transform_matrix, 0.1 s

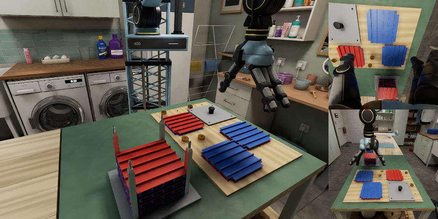R 687 326 200, 0 0 -100, 92 39 0, 152, tips 0 -93 176, 30 123 159, 0 90 179, -30 125 157. Base. Camera 1213 17 413, -89 7 -44, 7 100 1
matrix: -0.388 0.922 -0.001 0.687 0.922 0.388 0.000 0.326 0.000 -0.001 -1.000 0.200; gripper: 0.152; thumb: 0.000 -0.093 0.176; index: 0.030 0.123 0.159; middle: 0.000 0.090 0.179; ring: -0.030 0.125 0.157
base: 0.000 0.000 0.000

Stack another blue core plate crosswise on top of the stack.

matrix: -0.389 0.921 -0.002 0.663 0.921 0.389 0.003 0.365 0.004 -0.001 -1.000 0.156; index: 0.030 0.125 0.157
